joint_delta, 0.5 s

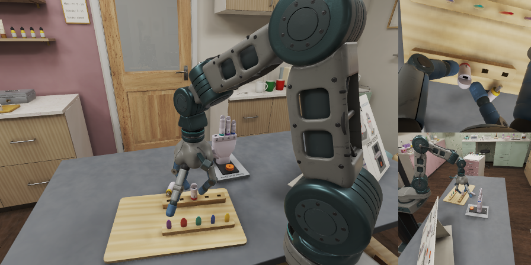R joints -8 -20 9 119 0 52 -20, 511 179 927, 0 0 -100, 66 75 0, 29, tips 0 -24 157, 124 0 138, 0 24 157, -124 0 138. Torso joints 574. Base. Camera 35 297 1322, 88 -25 -41, -27 -96 0

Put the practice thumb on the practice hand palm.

R481529496506500499631499t500500500i500500500m500500500r501500500 B500500500
